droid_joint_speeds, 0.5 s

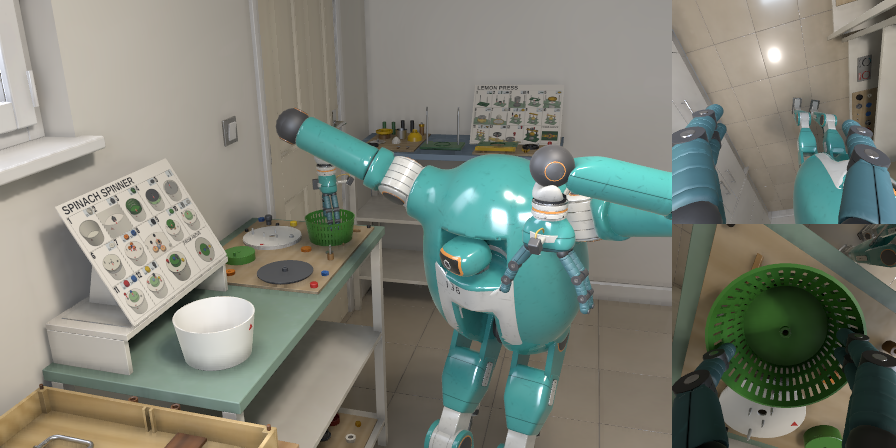R joints 151 91 76 104 67 64 -32, -129 -620 77, -2 0 -100, 67 74 -1, 113, tips 0 -64 147, 12 66 148, -12 66 148. L joints 110 87 -57 117 -64 105 -28, 390 260 234, 0 0 -100, 0 -100 0, 126, tips 0 75 145, 12 -74 147, -12 -74 147. Torso joints 433. Base. Camera 1492 643 775, -75 -57 -33, -59 80 -5

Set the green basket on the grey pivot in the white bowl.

[-0.03, -0.09, -0.03, 0.04, -0.04, 0.06, 0.03, 0.00, 0.000, -0.002, -0.002, 0.000, 0.008, -0.005, 0.000, 0.009, -0.006, 0.00, 0.00, 0.00, 0.00, 0.00, 0.00, 0.00, 0.00, 0.000, 0.000, 0.000, 0.000, 0.000, 0.000, 0.000, 0.000, 0.000, 0.000, 0.000, 0.000, 0.000]
